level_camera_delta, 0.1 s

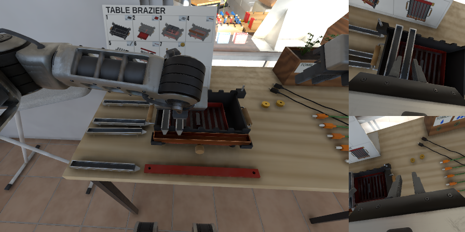R 308 199 289, 3 82 57, 100 0 -4, 28. L 17 304 304, 2 82 57, 100 0 -5, 28. Base. Head 1 49. Camera 408, 0 75 66, 100 0 0

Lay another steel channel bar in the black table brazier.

R500500500 L498479501500496500500 B500500500 E500500
